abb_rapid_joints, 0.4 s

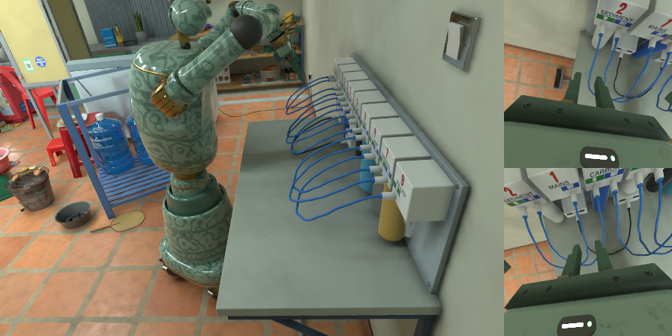R joints 136 7 -100 96 -116 96 -120, 519 32 301, 50 -1 -86, -1 -100 0, 26. L joints 148 50 -116 120 -113 88 -139, 520 221 302, 50 0 -87, -1 -100 0, 26. Torso joints 237. Base. Camera 451 -1211 664, -11 84 -53, 99 6 -11
T_ROB_R: MoveAbsJ [136.5,6.8,-100.2,96.1,-116.4,96.3,-120.3], vmax, fine, tool0;
T_ROB_R: g_MoveTo 26.1;
T_ROB_L: MoveAbsJ [148.5,50.1,-115.7,119.6,-112.8,87.5,-139.2], vmax, fine, tool0;
T_ROB_L: g_MoveTo 26.1;
Set_torso [236.9];
Set_base [0.0,0.0,0.0];

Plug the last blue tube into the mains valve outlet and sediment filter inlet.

T_ROB_R: MoveAbsJ [136.8,6.9,-100.0,96.7,-116.1,96.7,-120.1], vmax, fine, tool0;
T_ROB_L: MoveAbsJ [149.0,50.4,-115.7,120.2,-112.5,88.2,-139.4], vmax, fine, tool0;
Set_base [-0.1,0.0,0.0];
